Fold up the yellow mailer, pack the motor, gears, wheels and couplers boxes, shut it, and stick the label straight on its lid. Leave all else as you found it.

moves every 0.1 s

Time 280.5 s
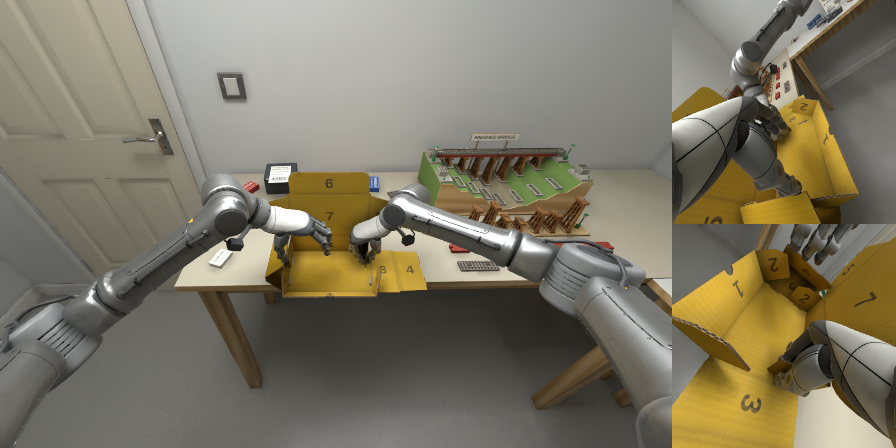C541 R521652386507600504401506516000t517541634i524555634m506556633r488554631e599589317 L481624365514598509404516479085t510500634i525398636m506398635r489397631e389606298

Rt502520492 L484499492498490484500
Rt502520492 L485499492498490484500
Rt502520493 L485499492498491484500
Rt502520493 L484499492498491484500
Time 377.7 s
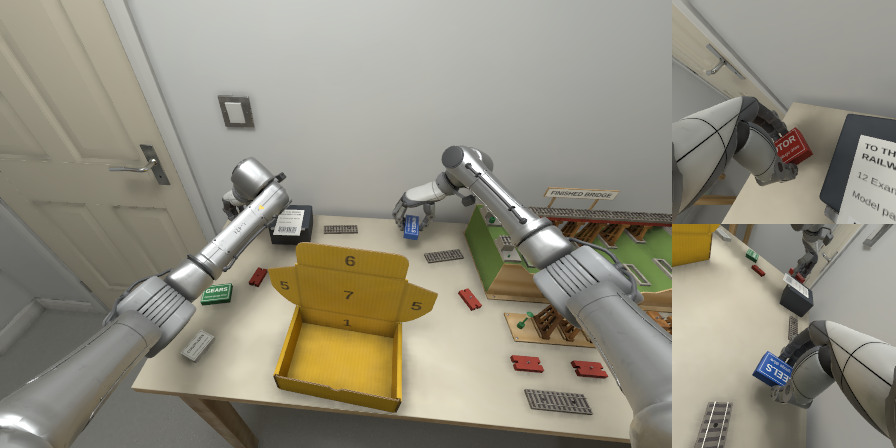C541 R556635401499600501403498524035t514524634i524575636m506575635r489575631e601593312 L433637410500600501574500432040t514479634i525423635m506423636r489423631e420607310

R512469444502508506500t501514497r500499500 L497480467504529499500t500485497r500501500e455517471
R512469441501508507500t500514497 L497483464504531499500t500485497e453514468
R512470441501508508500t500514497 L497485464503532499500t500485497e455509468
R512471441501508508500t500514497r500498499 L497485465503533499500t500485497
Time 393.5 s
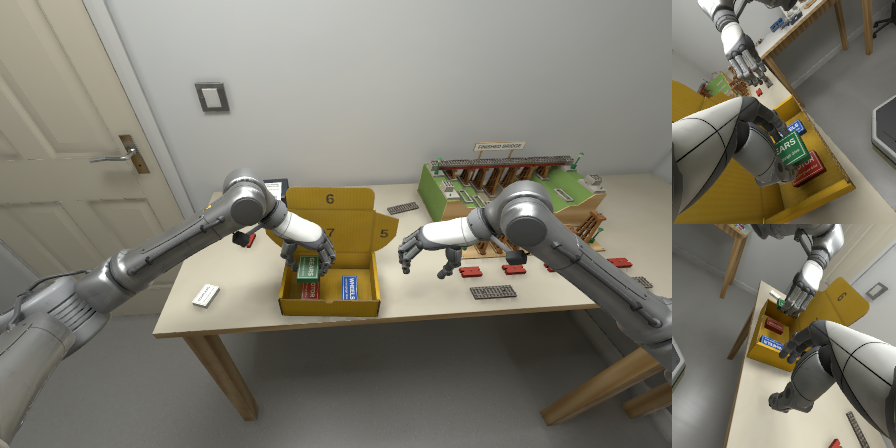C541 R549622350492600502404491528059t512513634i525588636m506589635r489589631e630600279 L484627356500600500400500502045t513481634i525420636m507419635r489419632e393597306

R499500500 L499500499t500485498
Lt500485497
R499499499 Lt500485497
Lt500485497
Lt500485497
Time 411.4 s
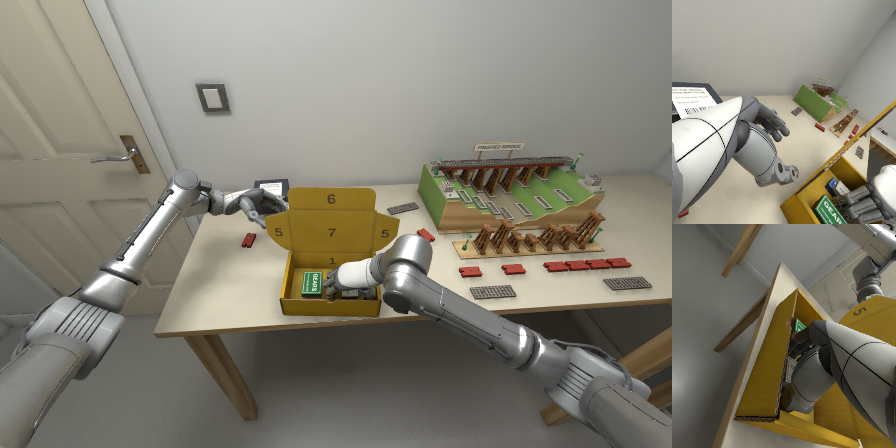C541 R509652353500598521402497517070t512508634i525593635m507594635r489595631e601622289 L462622395580548465460500408049t513482634i525416635m506416635r488416631e397605303

L497497474510500500500
L497497470514502500500
L501498472515504500500t500501500r500499500
Ri501504500 L509502472511509501500t500503500
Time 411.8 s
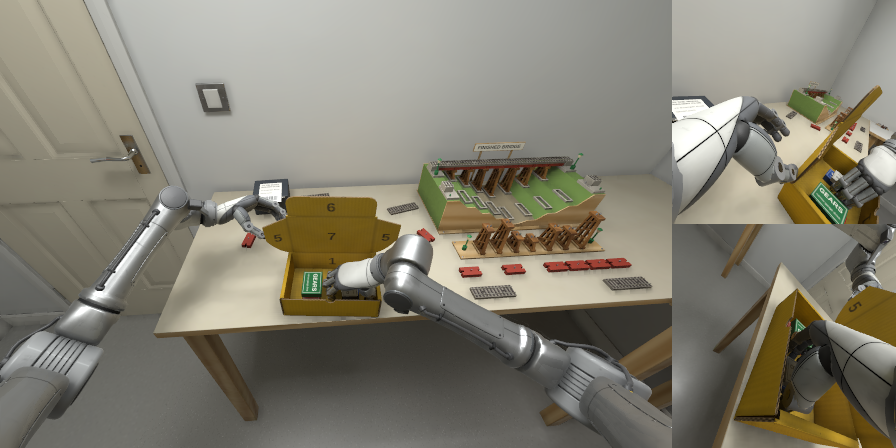C541 R509652353500598521402496517070t512508634i525593636m507594635r489595631e601622289 L461621384579555473458518411047t514479634i525416635m506416635r488416631e390613291

L517505472505513502500t499505500i500499500m500499500
L526504478498512502500t499508501i500498500m500498500r500498500
L529503486494508502500t499507501i500499500m500499500r501500500
Ri501505500 L522501494494502501500
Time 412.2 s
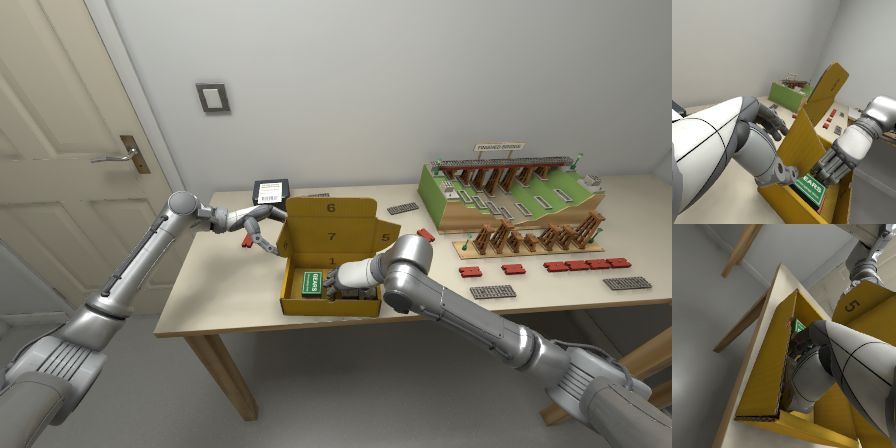C541 R509652353500598521402496517070t512508634i525593636m507594635r489595631e601622289 L470623374573557461444517419054t513485634i525415635m506415635r489414631e392614292

L513500499495495499500t500499500m500502500r500502500
L508499501496492498500t501493500i500503500r500505500
L505498501497491498500t501491499i500504500
Ri502505500 L505499502497490499500t501491499i500504500m500501500r500504500
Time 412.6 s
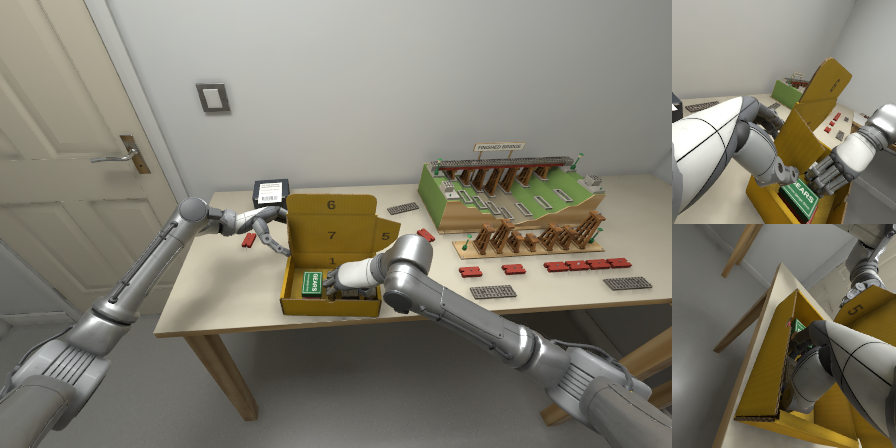C541 R509652353500598521402496517070t512508634i525593635m507594635r489595631e601622289 L475623375577553465452512413051t513483634i525415635m506417635r489419631e393616290

Rt500500499i502506500 L505500502496490499500t500492499i500505500m500502500r500503500e497504493
L504500502497491499500t500494499i500505499m500503499r500503500
L503500502498491499500t500494499i500505499r500503500
L502500502499491499500t499494499i500505499m500502499
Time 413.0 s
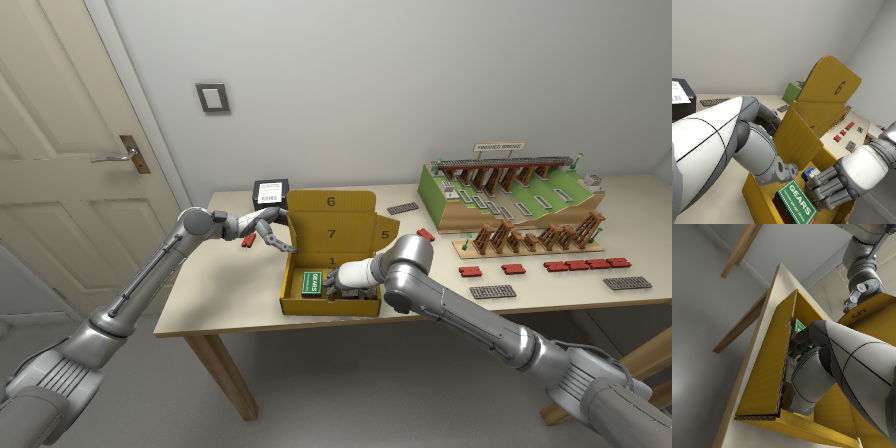C541 R509652353500598521402496517070t512508633i525594635m507594635r489595631e601622289 L476623376582551473464508407043t514479634i525419635m506419635r489422631e392618286

L502500502499491499500t499495499m500502500r500502500
Rt500500501 L502500502499492499500t499495499
Ri502506500 L501500502499492499500t499495499
L501500501499491499500t499495500m500501500r500501500
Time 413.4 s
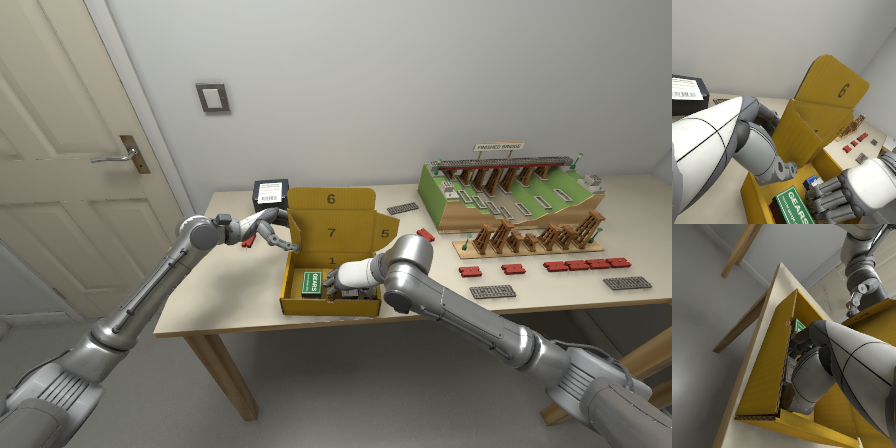C541 R509652353500598521402496518070t512508634i525594635m507594635r489595631e601622289 L477623377585550483476507403039t514477633i525422635m506421635r489424631e392622283

Ri502506500 L502500501500490499500t498496500i500502500m500501500
L502501499500488499500t498496500r500501500
L502501497500486499500t500495499i500502500m500502500r500502500
L501501498500490499500t500495499
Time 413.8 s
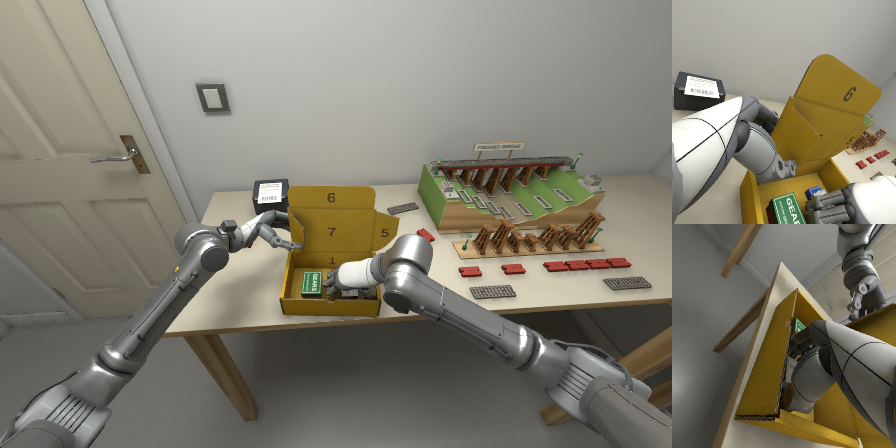C541 R509652353500598521402496518070t512508634i525594635m507594635r489595631e601622289 L477623377587549498494507400034t515473633i525423635m506422635r489425631e396628276

Ri502507500 Lt500496500i500502500m500502500r500502500
Rt500499500 L501500500500499500500t500497500i500503500
Lt500497500m500501500r500502500
Lt500497500i499503500m500502500
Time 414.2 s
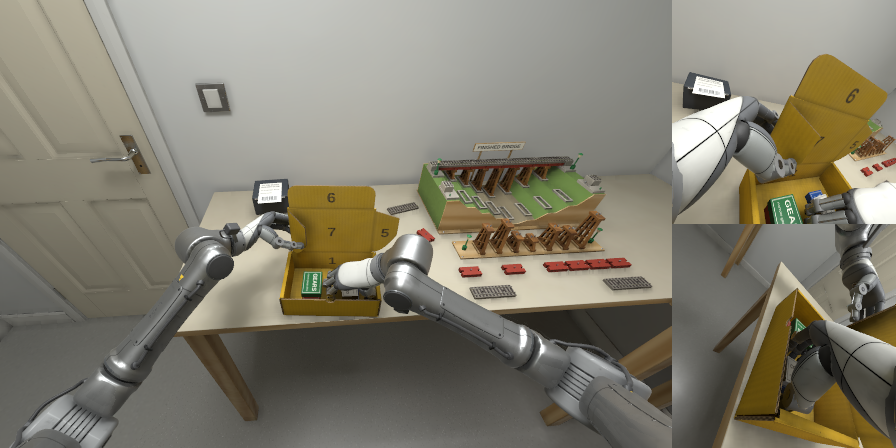C541 R509652353500598521402496518070t512508634i525594636m507594635r489595631e601622289 L477623377588548501498507400031t515472633i525425635m506424635r489427631e398630275

Lt500495499i499504499m500502500r500502500
Rt500498500i501507500 Lt500493499i499505499m500503500r500501500
Lt500492498i500506499m500503500
L500500500t500491498r500501500
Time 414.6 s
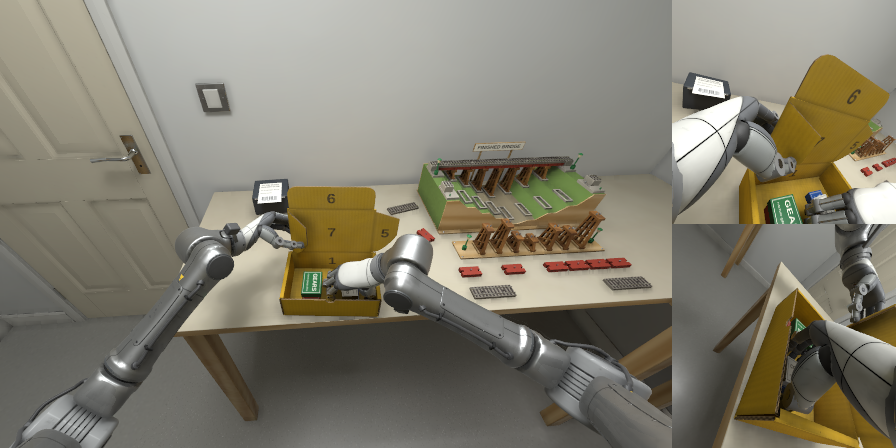C541 R509652353500598521402496518070t512508634i525594636m507594635r489595631e601622289 L477623377588548501497507400027t515470633i524426635m506426635r489428631e398630275

Lt500491498i500506499m500503499
Lt499491498i499507499m500504499r500502500
Ri502507499 Lt499491498i499508498m500504499
Lt499491498i499508498m500505499
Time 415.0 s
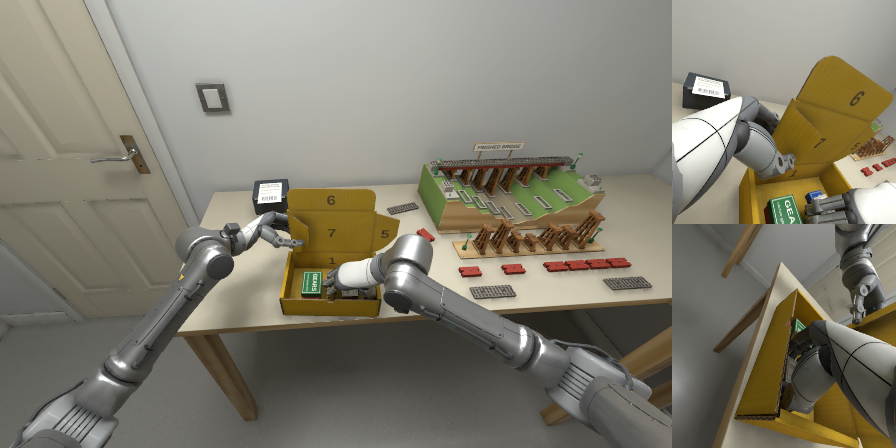C541 R509652353500598521402496517070t512508634i525594636m507594635r489595631e601622289 L477623377588548501497507400018t516464632i524430634m506430634r489430631e398630275

Lt499491497i499508498m500505499r500502500
Rt500497500 L499500500500501500500t498490497i499508498m500505499
L498500501t498490497i499509498r500502499
L497499501500502500500t498490497m500504499r500502499
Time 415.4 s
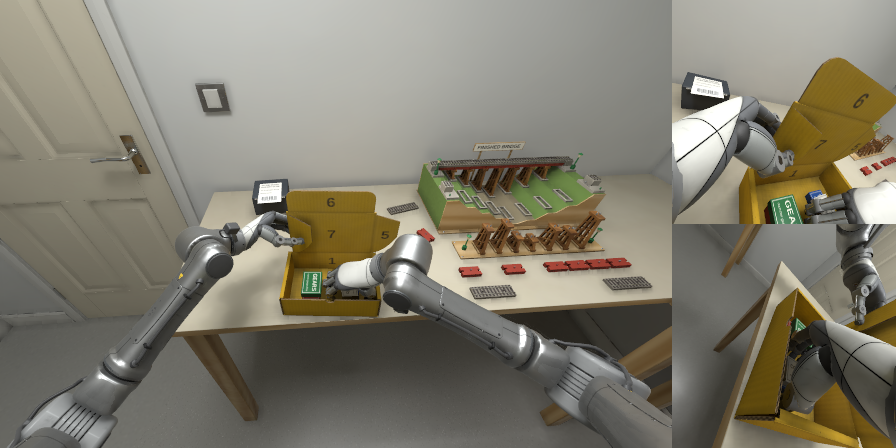C541 R509652353501598521402497518070t512508634i525594635m507594635r489595631e601622289 L477623378588548500496507400009t517459631i524434634m506433634r489432631e397629275

L497499501500502500500t497490497i500509498m500505499
L497499501500502500500t497490497i499510497m500506499
Ri501506501 L496499501500502500500t497493498i499507498m500504499
Rt499496501 L496499501500502500500t499499499i499501499m500500499
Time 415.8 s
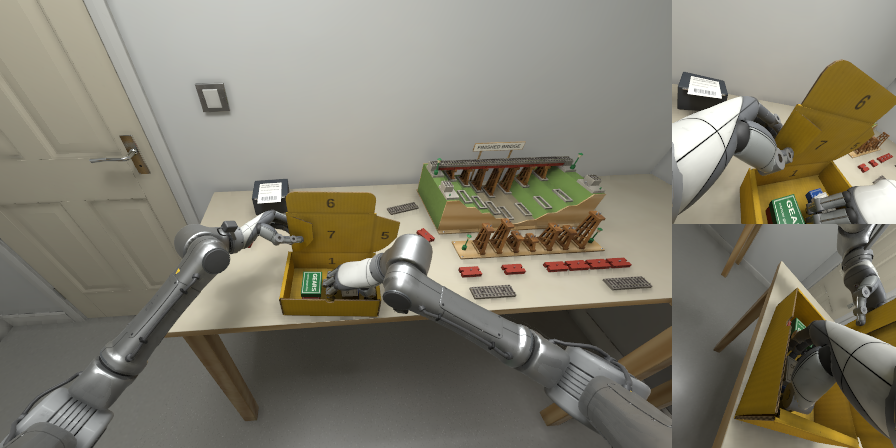C541 R508652353501598521402497518070t512509634i525595635m507594635r489595631e601622289 L477623378588548497493507400003t518456631i524437634m506436634r489433630e395628277

L496499502500502500500t500499500i500499500m500499500r500501500
Rt499496500 L494499501t500500499m500499500
Rt499498500 L493499500500501500500
Rt500509500i500498500m500497500 L492499500t500499499r500499500
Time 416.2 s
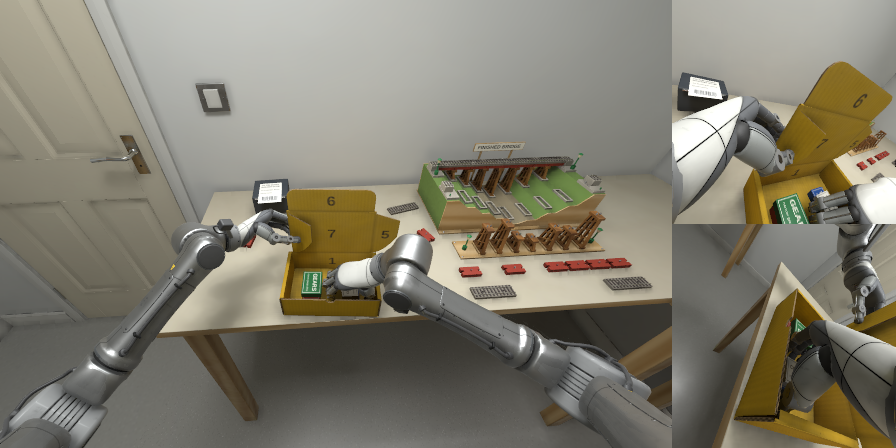C541 R508652353500598521402496517071t512508634i525595636m507594635r489595631e601622289 L475623378587548495491507401009t517459632i524434634m507434634r489434630e394626278

Rt501520498i499491500m500494499 L489499500i500501499m500499499r500498500
Rt501527497i499487500m500492499 L479499502t500502499i500497499m500495499r500494500
Rt501524497m500495499 L469499505t499503500i500495500m500493500r500494500
Rt500512498i500489499m500499500 L461499510t499506500
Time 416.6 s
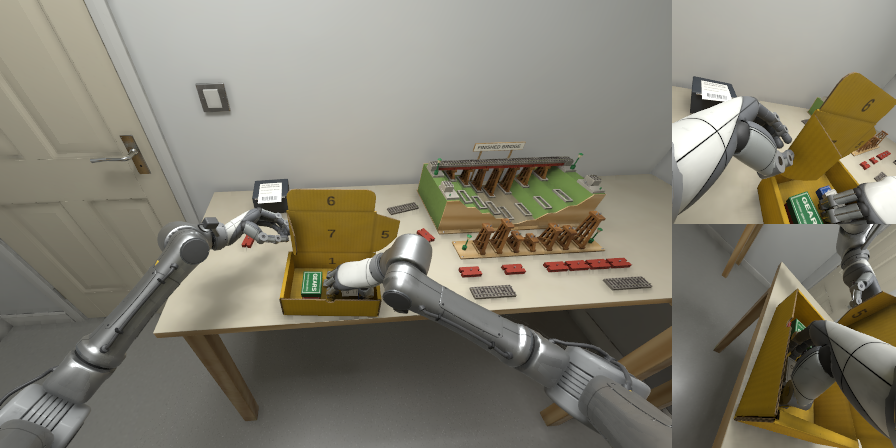C541 R508652353500598521402496517049t515525633i524593636m506587634r489595631e601622290 L466622380588548495491507401014t517460631i524431634m507430633r489429630e388623277

Rt498496500i500493499m500503500 L460499514t498508502i500496501m500497501r500497501
Rt497488502i501497500m500504501 L474498510t498509502i500497501m500498501r500498501
Rt497486502i501498501m500504501 Lt499508502
Rt497485502i501500501m500503501 Lr500499500
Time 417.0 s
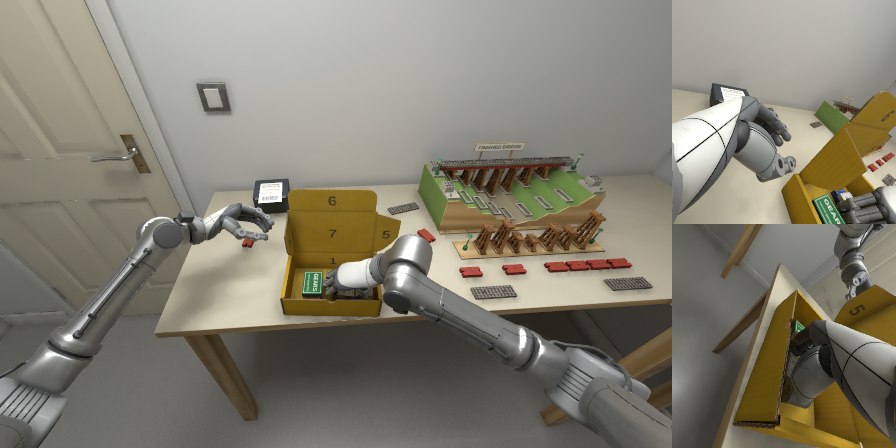C541 R508652353500598521402496518048t515527633i524591635m507591635r489595631e602622289 L455622383588548495491507401027t515470633i524427635m507426635r489426631e384618277

Rt497485501m500502500 Lt499503501m500499501
Rt497486501i501500500m500502500 Li501499501
Ri501500500 Li501499500
Rt498488501
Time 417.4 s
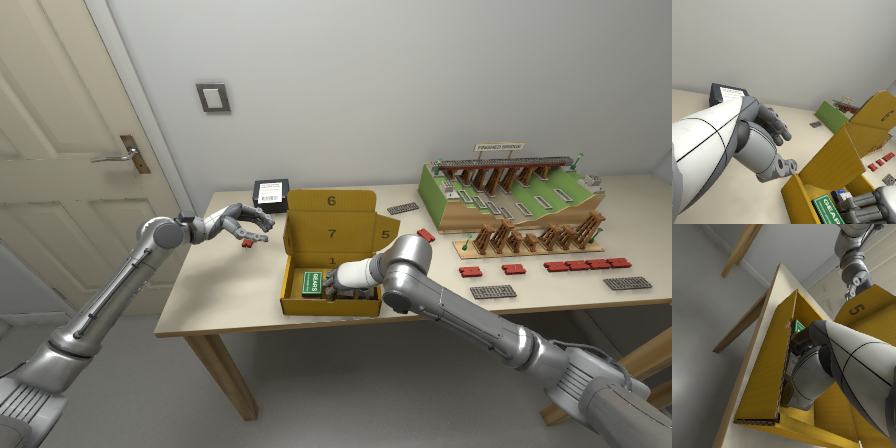C541 R508652353500598521402496518055t514521633i524592635m507593635r489595631e601622289 L455622383588548495491507401031t515473634i525426636m507425636r489425631e384618278

Ri501501500 L502500500
hold
hold
hold
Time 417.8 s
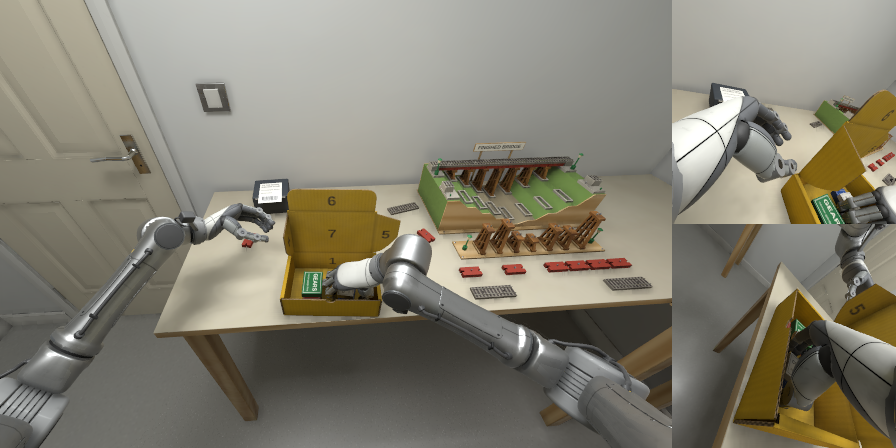C541 R508652353500598521402497518057t514520633i524593635m507593635r489595631e601622289 L455622383588548495491507401031t515473634i525426635m507425636r489425631e384618278

R504497499t498488501 L502500493504505505500t499503500i500497500m500497500r500496500
R504485499 L502499487507510510500t499507500i500493500m500493500r500493500
R501469500t499497500i500498500m500499500r500498500e500490512 L501498485508512511500t498510500i500490500m500490500r500490500
R500459499t500498500i500501500m500501500r500500501e499486516 L501497484508512511500t498511500i500489500m500489500r500489500
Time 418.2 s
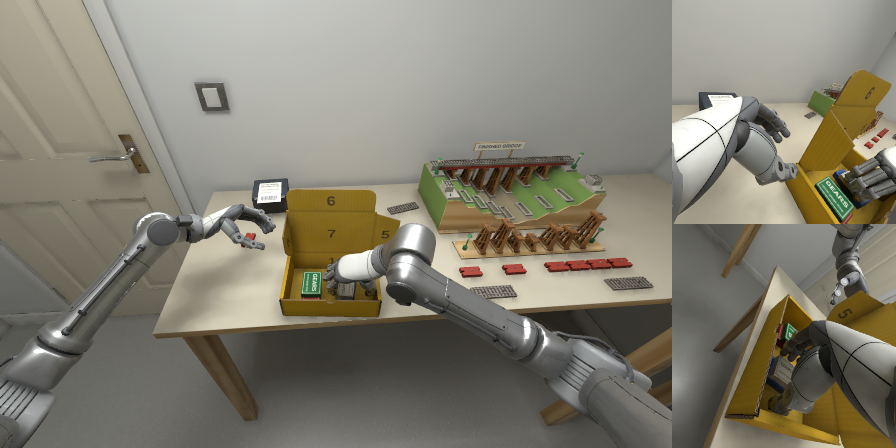C541 R509643353501598521402497518067t512509634i525593635m507593636r489594631e601619291 L455622378579560489475514404047t513481634i525418635m507417636r489417631e380615277

R500457498i500501500r500500501e500483518 L501498483508512511500t498511500i500489500m500489500r500489500
R504461499499501500500t500501500i500498500m500498500r500498500e502483516 L501499483508512511500t498510499i500490500m500490499r500490500
R520475503495506503500t501505500i500495500m500495500r500494499 L502499485508511511500
R538488506491511505500t501509500i500495500r500491499 L502499485508511511500m500497500
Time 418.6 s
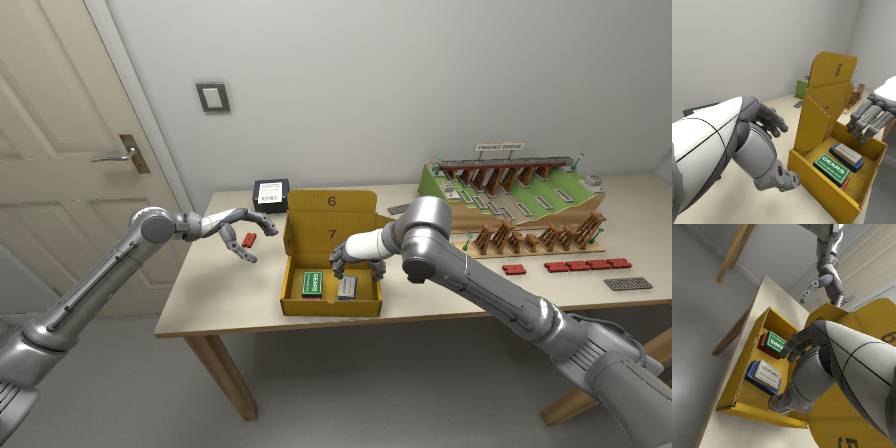C541 R515630353500599516403496524063t512511634i525590635m507591636r489591631e605613296 L455623371565574485457520412069t512491634i525406635m507406635r489406631e377611277

R546494507489513506500t501504500i500495500m500495500r500495500 L503499484508512511500t500501500
R547495507489514507500t501504500i500495500m500495500r500495500 L503498484508512511500
R547495508489514507500t500499500i500499500m500499500 L502499484508512511500
R546496507489514506500t500509499i500495500m500498499 L502500484508512511500
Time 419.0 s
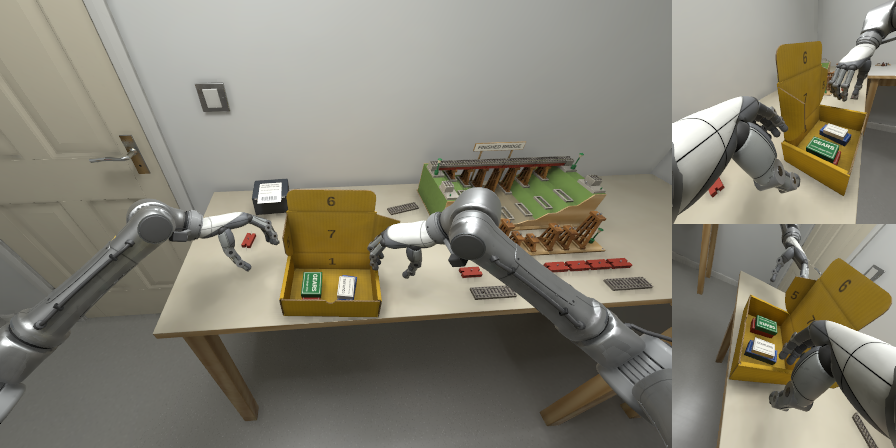C541 R535627356491600500411492545055t513515634i525586635m507586636r489585631e617610288 L455624364549586485438522425070t512492634i525406635m507406635r489405631e373607278

R546496507489514506500t500500499i500499500m500498500e519494484 L501499484508512511500
R544495508489514506500t500503500i500498500m500498500e515495487 L501499484508512510500
R532495512489513508500t500498500m500498500 L502500483507511511500
R518496518489511509500 L502499483507511511500
